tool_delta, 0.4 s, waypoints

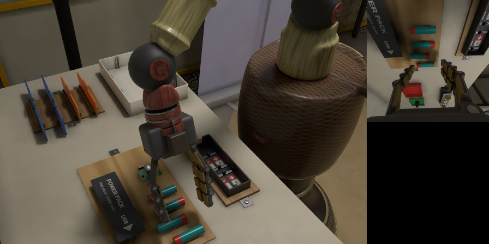R -2 580 451, 19 93 -32, 87 -1 49, 78. Camera 650, 0 64 77, 100 1 0

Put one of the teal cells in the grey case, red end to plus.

R491490543499500499500
